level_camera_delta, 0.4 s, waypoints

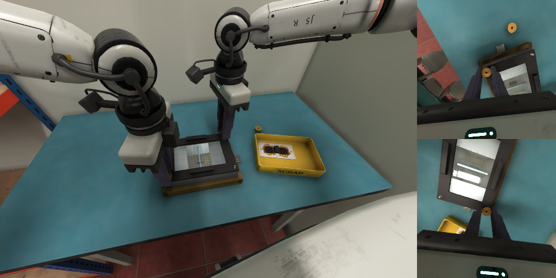R 46 334 344, 0 100 0, -33 0 94, 24. L -99 334 194, 0 100 0, 4 0 100, 24. Base. Camera 405, 0 73 68, 100 0 0

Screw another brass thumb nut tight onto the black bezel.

R499500500500503500512 L500500500500500500490 B501500500
